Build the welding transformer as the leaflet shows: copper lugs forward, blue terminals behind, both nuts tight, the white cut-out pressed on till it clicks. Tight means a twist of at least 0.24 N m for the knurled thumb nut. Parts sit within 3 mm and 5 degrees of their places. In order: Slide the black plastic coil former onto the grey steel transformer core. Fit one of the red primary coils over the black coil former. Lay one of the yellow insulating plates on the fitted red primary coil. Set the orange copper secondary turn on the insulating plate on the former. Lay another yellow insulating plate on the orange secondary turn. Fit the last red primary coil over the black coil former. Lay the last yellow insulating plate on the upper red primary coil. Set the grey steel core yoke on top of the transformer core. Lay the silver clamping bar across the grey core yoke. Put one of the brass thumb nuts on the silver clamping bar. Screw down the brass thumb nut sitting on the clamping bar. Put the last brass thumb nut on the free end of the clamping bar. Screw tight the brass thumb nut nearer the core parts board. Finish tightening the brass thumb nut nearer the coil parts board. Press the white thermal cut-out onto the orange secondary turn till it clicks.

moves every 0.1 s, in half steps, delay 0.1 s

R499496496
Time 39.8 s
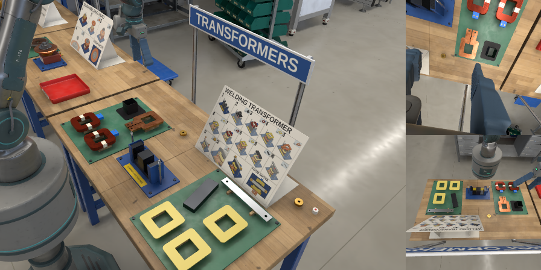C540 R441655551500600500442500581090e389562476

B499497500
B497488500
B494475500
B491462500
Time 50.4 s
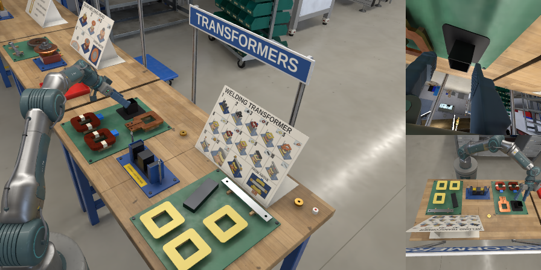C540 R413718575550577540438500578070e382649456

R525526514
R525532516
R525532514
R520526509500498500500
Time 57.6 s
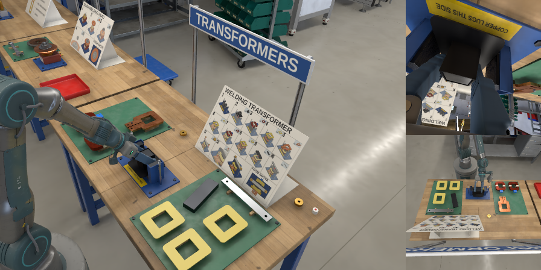C540 R454722480551577540438500578051e395604395

R499500496500500500510
R500498498500500500506
hold
hold
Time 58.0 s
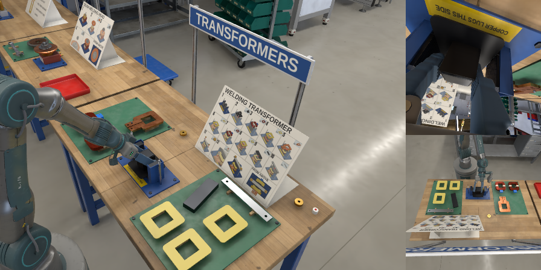C540 R454723480550577540438500578057e395604396

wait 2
R493490495
R484480493
R475462484
R468450477500498500500
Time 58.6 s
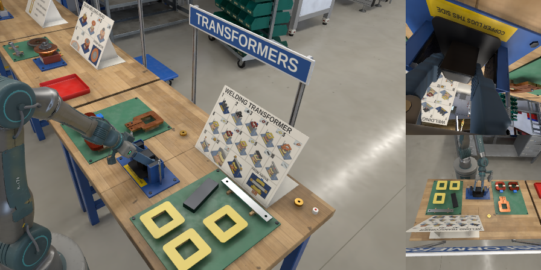C540 R452721480550577540438500578057e394603394

R454448482496490499500
R440456494487480498487
R425472513482464499500
R411484528482450499500
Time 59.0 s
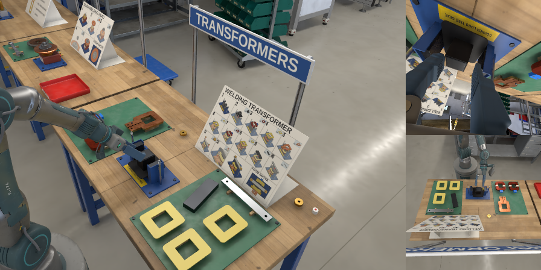C540 R442711477548578540431505572057e388601383

R405496537483438497500
R402502544484430493500
R402506546481426487500
R402510546477426482500
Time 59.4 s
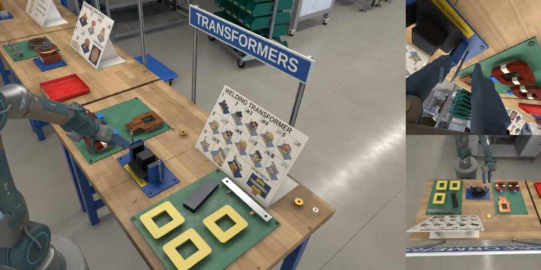C540 R423711485532582548407516534044e386600381

R406514543468428479500
R410520540460432479500
R413524538452438480500
R416528533448442483500
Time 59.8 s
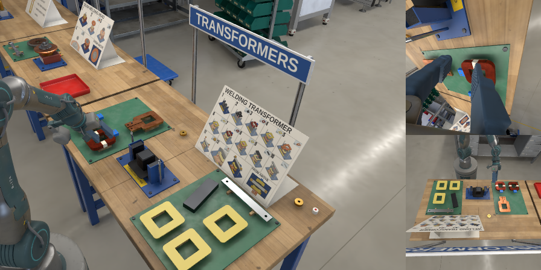C540 R404714494523589539407532482044e385602389

R426532527453450488500
R437532521464458492500
R460526513477472498500
R481516505490486500500
